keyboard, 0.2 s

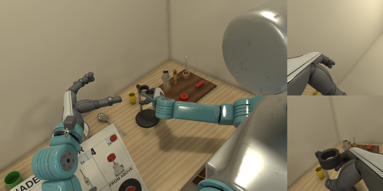R -68 744 851, -69 59 43, 53 0 85, 35, tips 15 22 124, 24 72 125, 7 72 125. L -144 400 512, 73 5 68, 67 12 -73, 96, tips 15 12 123, 21 -106 124, 4 -106 125. Base. Camera 857, -6 65 76, 100 10 0

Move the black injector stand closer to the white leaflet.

R> a17 f14 w10
